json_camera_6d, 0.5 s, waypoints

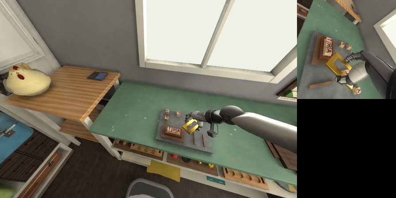R 234 141 531, -1 75 67, -56 -56 61, 46, tips 13 9 104, 20 68 105, 5 68 105, -9 36 47. Base. Camera 575, 0 -70 -72
{"arm": {"position": [0.234, 0.141, 0.531], "rotation": [-0.826, 0.367, -0.428, -0.564, -0.555, 0.611], "gripper": 0.046, "thumb": [0.013, 0.009, 0.104], "index": [0.020, 0.068, 0.105], "middle": [0.005, 0.068, 0.105], "ring": [-0.009, 0.036, 0.047]}, "base": [0.000, 0.000, 0.000]}

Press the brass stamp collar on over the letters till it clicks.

{"arm": {"position": [0.172, 0.145, 0.525], "rotation": [-0.999, -0.051, -0.009, 0.027, -0.663, 0.749], "gripper": 0.032, "thumb": [0.014, 0.031, 0.101], "index": [0.019, 0.057, 0.104], "middle": [0.005, 0.056, 0.102], "ring": [-0.009, 0.036, 0.047]}, "base": [0.000, 0.000, 0.000]}
